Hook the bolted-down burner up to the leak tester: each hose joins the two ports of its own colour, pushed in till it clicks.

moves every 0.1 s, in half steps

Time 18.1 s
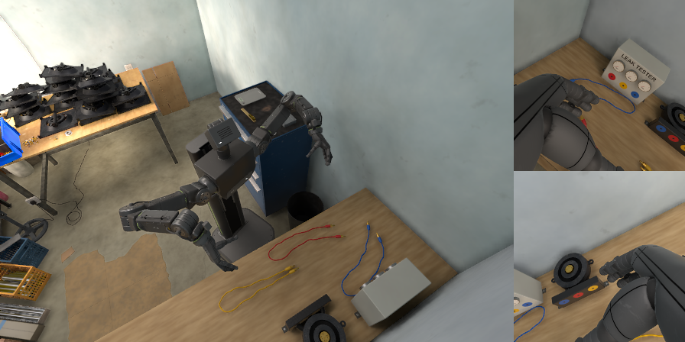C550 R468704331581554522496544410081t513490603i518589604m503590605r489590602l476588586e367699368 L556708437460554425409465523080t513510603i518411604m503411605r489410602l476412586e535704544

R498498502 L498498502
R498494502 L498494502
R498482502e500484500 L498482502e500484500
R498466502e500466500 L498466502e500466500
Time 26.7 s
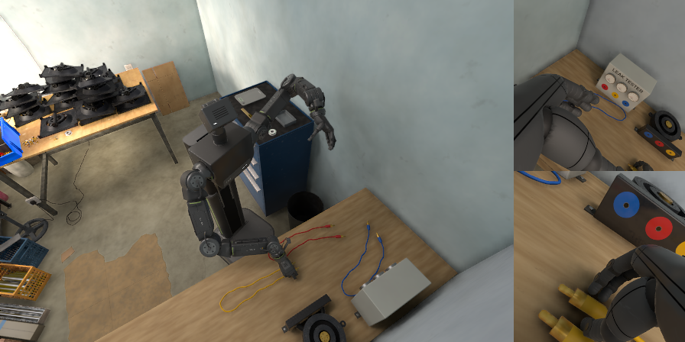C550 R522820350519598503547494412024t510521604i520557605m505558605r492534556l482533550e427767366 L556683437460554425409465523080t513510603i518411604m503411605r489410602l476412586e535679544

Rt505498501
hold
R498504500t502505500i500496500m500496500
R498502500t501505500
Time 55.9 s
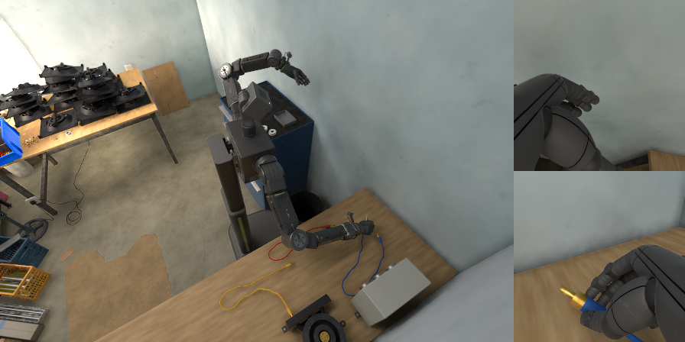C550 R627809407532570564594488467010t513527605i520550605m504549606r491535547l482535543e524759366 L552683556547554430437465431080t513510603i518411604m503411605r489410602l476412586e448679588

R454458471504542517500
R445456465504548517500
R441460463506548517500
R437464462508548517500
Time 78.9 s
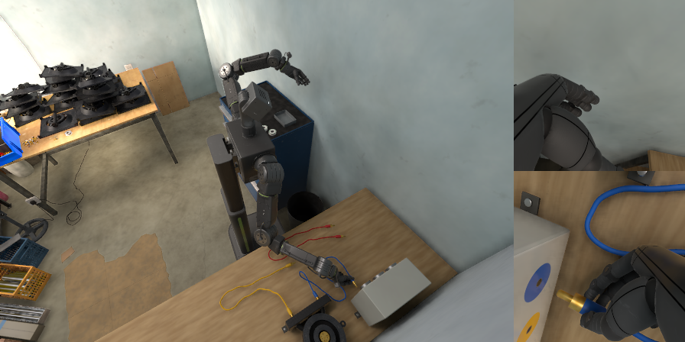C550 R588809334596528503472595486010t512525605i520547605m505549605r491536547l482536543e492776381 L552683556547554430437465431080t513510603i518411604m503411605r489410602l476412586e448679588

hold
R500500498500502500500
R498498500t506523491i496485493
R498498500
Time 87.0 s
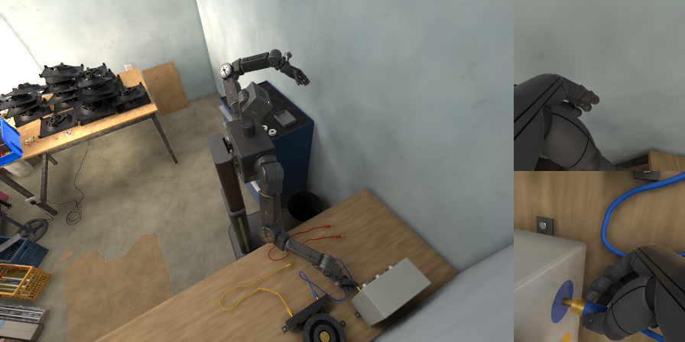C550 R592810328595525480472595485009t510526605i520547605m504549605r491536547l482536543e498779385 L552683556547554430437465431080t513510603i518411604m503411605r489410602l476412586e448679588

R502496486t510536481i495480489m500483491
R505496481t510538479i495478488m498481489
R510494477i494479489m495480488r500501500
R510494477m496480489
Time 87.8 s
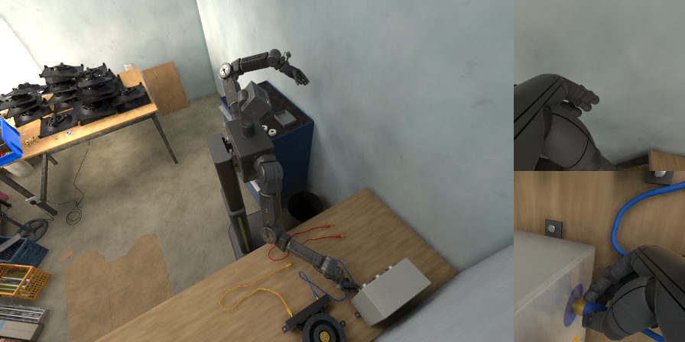C550 R593810325595525480472595485008t510526605i520545605m506547605r491537547l482536543e500778383 L551683557547553429437465431080t513510603i518411604m503411605r489410602l476412586e448679588

hold
R510498485
hold
Rt508537480i495483491m498483491
R507498491t507533484i496486493m498485493
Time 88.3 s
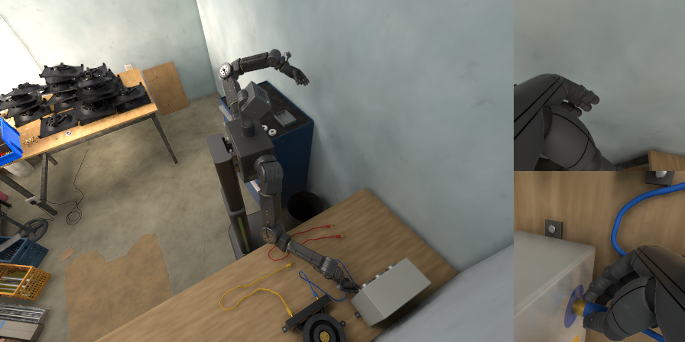C550 R593810325595525480472595486008t509526604i520545605m506547604r491537547l482536543e500778383 L551683557547553429437465431080t513510603i518411604m503411605r489410602l476412586e448679588

R503500496t507530487i496487494m499487494
R500500500t506528489i497488495m498488495
R497500504t505527490i498488495m496489495
R495498503t505526491m497490496
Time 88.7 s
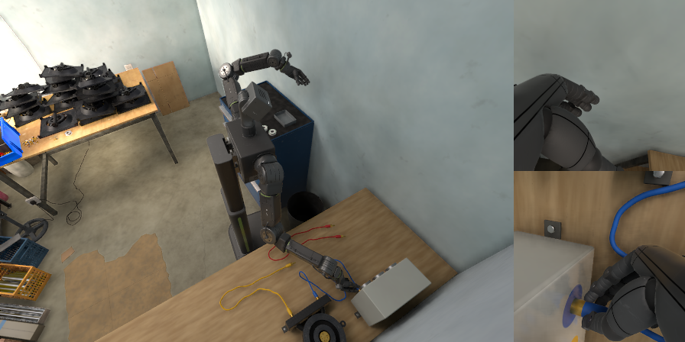C550 R593810325595525480472595485009t510525605i519546605m505547605r491537547l482536543e499778384 L552683556547554430437465431080t513510603i518411604m503411605r489410602l476412586e448679588

Rt504524491i499489495
hold
Rt503523492i498490496
Rm499490495
hold
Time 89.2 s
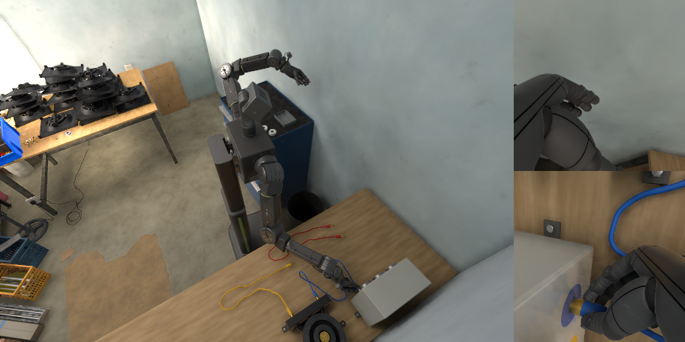C550 R593810326595525480472595485010t511525605i520546606m506548605r491537547l482536543e499779384 L552683556547554430437465431080t513510603i518411604m503411605r489410602l476412586e448679588

R498500500t501512497i499495498m499495498
Rt501500500i501499500m499500500
R498498502497498504500t500499500i501501500m500501500e495494491
R496496501494494511500i501501500m500502500
R496492501489488521500t500499500i501502500m500502500
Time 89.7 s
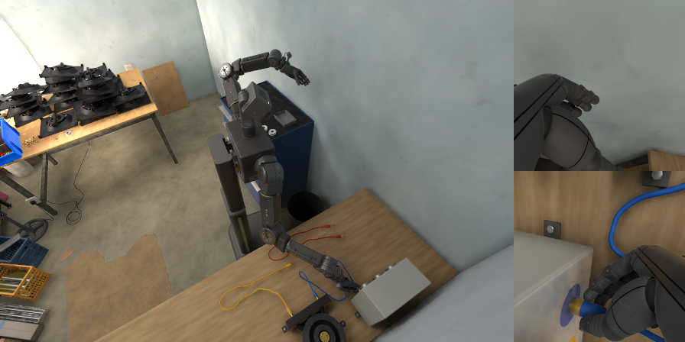C550 R592810326594528481469594483014t511522605i521548606m506550605r491537547l482536543e499778383 L552683556547554430437465431080t513510603i518411604m503411605r489410602l476412586e448679588

R494488501484482528500t500498500i500502500m500503500
R492484501481480532500t501494499i500510500m500508500r500498502l501498502
R492482501479478533500t501490499i500515500m500513500r500499503l500499502
R494480501477478535500t501494499i499513499r500498505l500499503
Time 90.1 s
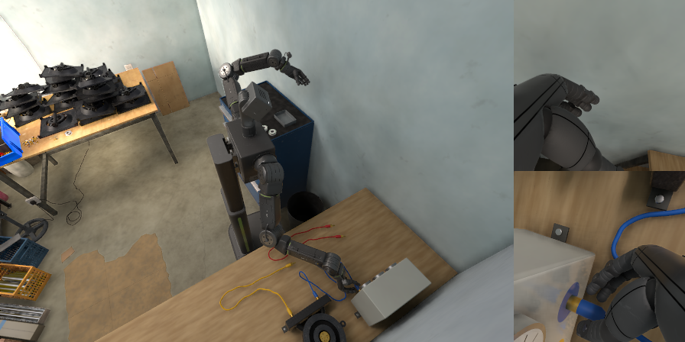C550 R591808326590542488456584469031t512516605i521559606m506560606r492535550l482534544e498775379 L552683556547554430437465431080t513510603i518411604m503411605r489410602l476412586e448679588

R495478503475478535500m499506500r500499503l500499502
R495472507475476533500t501501500r500500502l501498503
R492466511476474527500r500500502l501499503
R491456517477470519500l501499502e478472468
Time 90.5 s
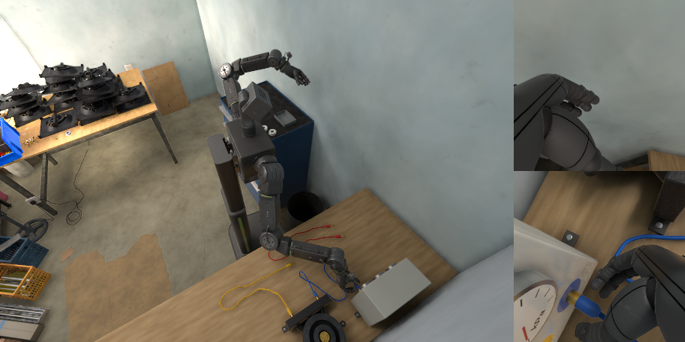C550 R590804328582556493448570451036t513515604i520563605m505563606r492534553l482533548e498771373 L552683556547554430437465431080t513510603i518411604m503411605r489410602l476412586e448679588

R486448528479464507500r500500502e459476476
R484446536480460499500r500500502l500500501e448480484
R484450542481460493500l500500501e442486493
R485458544479460493500
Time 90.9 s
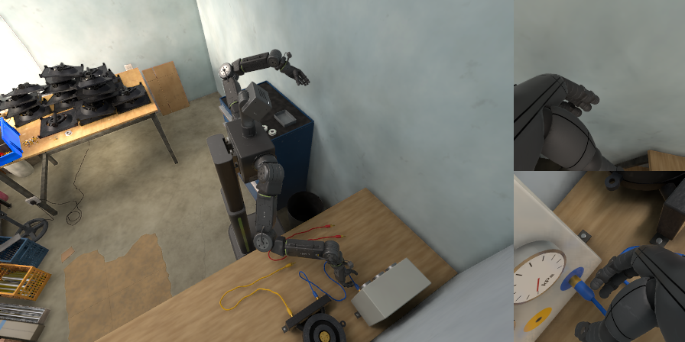C550 R588796334583556504460563433035t513515605i520563605m505563606r492534555l482532549e491767370 L552683556547554430437465431080t513510603i518411604m503411605r489410602l476412586e448679588

R487462545477458492500l500500501
R489466545477458494500
R491470543474458496500
R493474544474460496500
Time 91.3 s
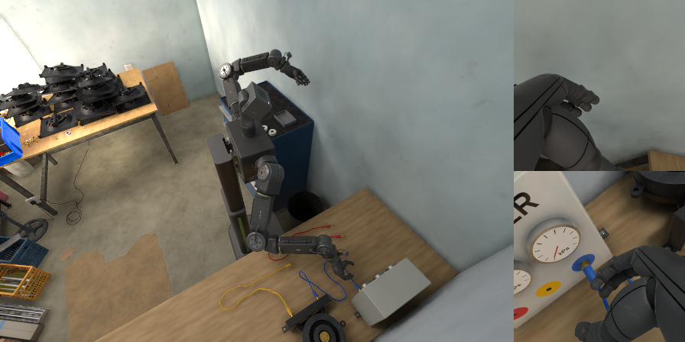C550 R587790341582555515479553418035t513515605i520563605m505563606r492534555l482532550e483765370 L552683556547554430437465431080t513510603i518411604m503411605r489410602l476412586e448679588

R493478544474460498500e463476488
R495484544474460498500e466472487
R495488544474460500500
R496492542476460500500
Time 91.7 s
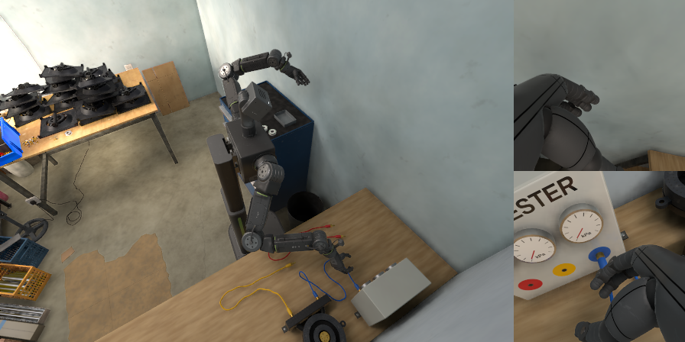C550 R586788349578558524499540408035t513515605i520563605m505563606r492534555l482532550e478761368 L552683556547554430437465431080t513510603i518411604m503411605r489410602l476412586e448679588

R496496538475462502500
R497500532477466503500
R496502526481472503500
R497504520488480502500
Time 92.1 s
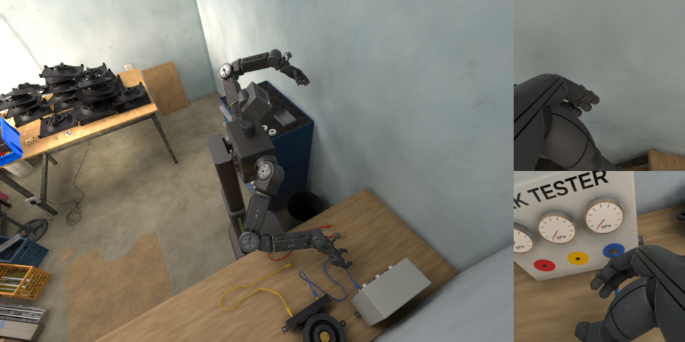C550 R585788354571563531516528405035t513515605i520563605m505563606r492534555l482532550e475758366 L552683556547554430437465431080t513510603i518411604m503411605r489410602l476412586e448679588

hold
hold
R498500500498498500500
hold
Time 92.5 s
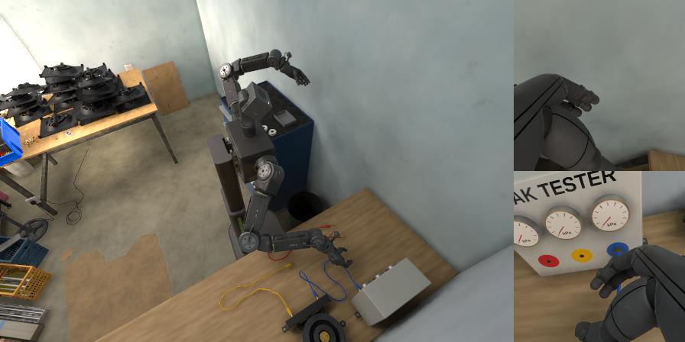C550 R585788355570564532519526405035t513515605i520563605m505563606r492534555l482532550e474757366 L552683556547554430437465431080t513510603i518411604m503411605r489410602l476412586e448679588

hold
B500500499
B499501492
B498502478
B497504461
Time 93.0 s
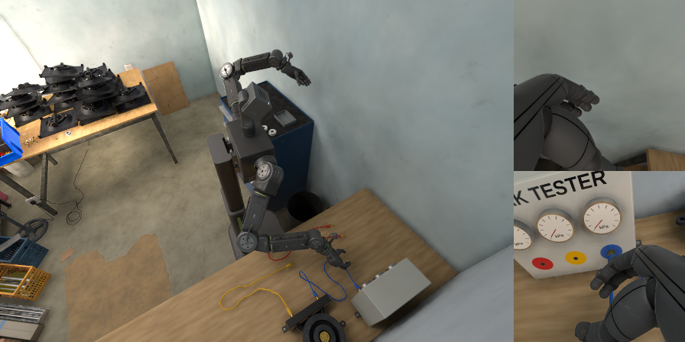C550 R581788352571564530517526405035t513515605i520563605m505563606r492534555l482532550e471757366 L554683554545554428435465433080t513510603i518411604m503411605r489410602l476412586e451679589

B496506448
B495507438
B495508431
B495508429
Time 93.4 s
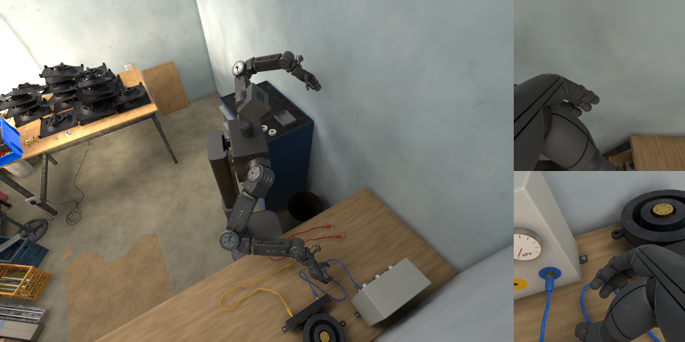C550 R561788338575564519502526403035t513515605i520563605m505563606r492534555l482532550e450757369 L564683541533554422426465443080t513510603i518411604m503411605r489410602l476412586e470679592

B495508431
B495507437
B496506446
B497504459
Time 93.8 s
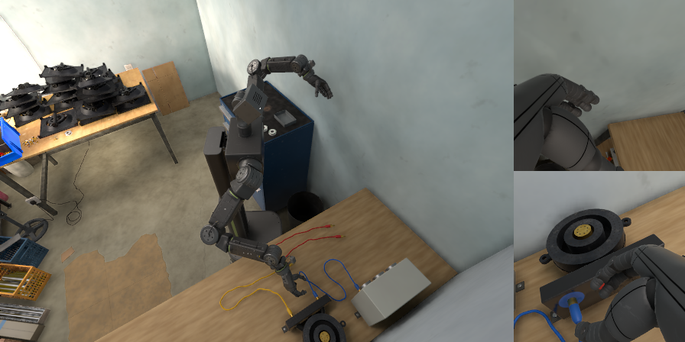C550 R528788324577564502482526405035t513515605i520563605m505563606r492534555l482532550e430757376 L575683521516554417415465461080t513510603i518411604m503411605r489410602l476412586e491679591

B498502474
hold
hold
hold
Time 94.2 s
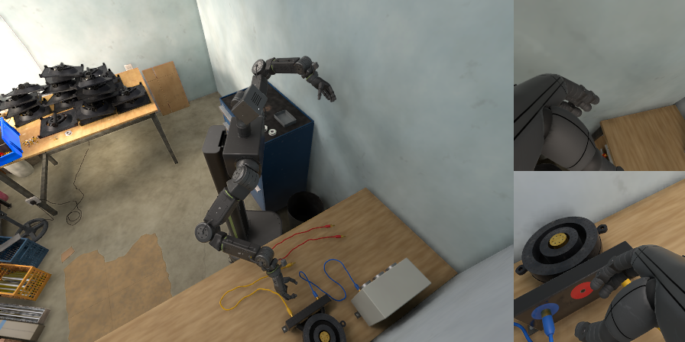C550 R521788321577564499477526406035t513515605i520563605m505563606r492534555l482532550e425757378 L576683516512554416413465465080t513510603i518411604m503411605r489410602l476412586e496679590

hold
hold
R497498504
R496498516497494506500
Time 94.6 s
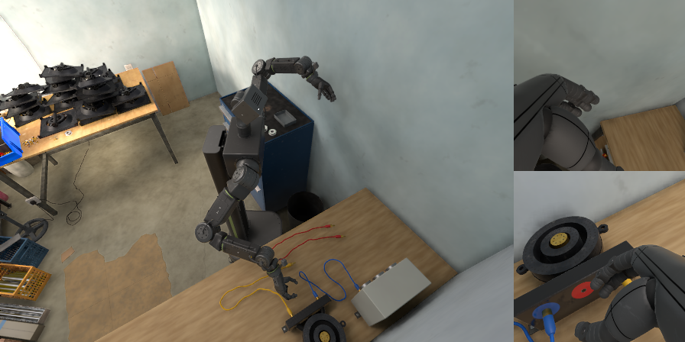C550 R521788322577564499477526406035t513515605i520563605m505563606r492534555l482532550e425757378 L577683517512554416413465465080t513510603i518411604m503411605r489410602l476412586e496679590

R494496529496486512500
R491498545493478519500e481482503
R490500555490472523500e482490513
R487508563488468525500e484506528
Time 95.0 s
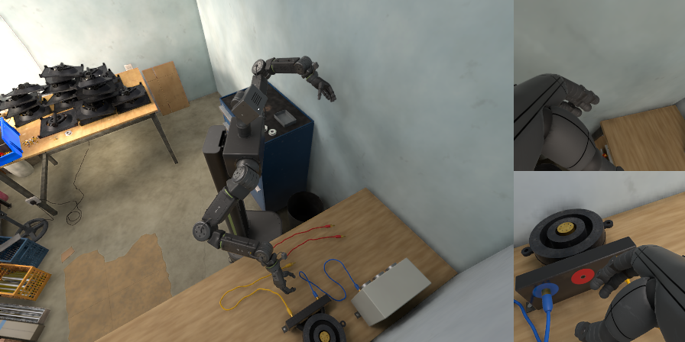C550 R519788329570571505486520403035t513515605i520563605m505563606r492534555l482532550e423755379 L577683517512554416413465465080t513510603i518411604m503411605r489410602l476412586e496679590

R486514567486466526500e488518541
R485520571486466526500e487520547
R487526573484466526500e486512540
R487532573482466524500e485512544
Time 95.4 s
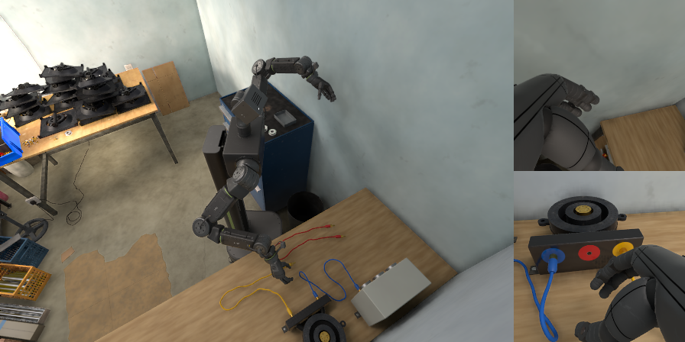C550 R517792341557582510503510401035t513515605i520563605m505563606r492534555l482532550e420757386 L577683517512554416413465465080t513510603i518411604m503411605r489410602l476412586e496679590

R487538573482466524500e485510544
R488544569481466521500
R488548567481466521500
R489550561481468519500
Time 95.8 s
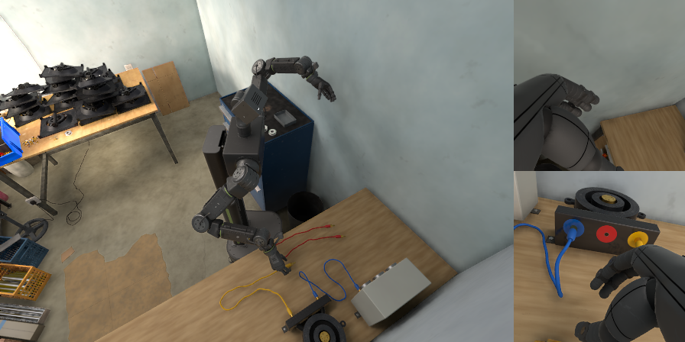C550 R514800352544589510521501402035t513515605i520563605m505563606r492534555l482532550e418758393 L576683517512554416413465465080t513510603i518411604m503411605r489410602l476412586e496679590

R490548553481470517500
R492546541483474516500
R493540531486480512500
R497528520491486507500
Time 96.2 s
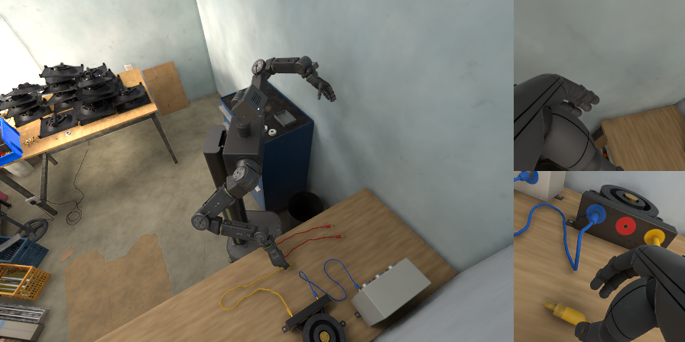C550 R513807359535593507535494406035t513515605i520563605m505563606r492534555l482532550e416758396 L576683517512554416413465465080t513510603i518411604m503411605r489410602l476412586e496679590

hold
hold
R498500500
R498500500
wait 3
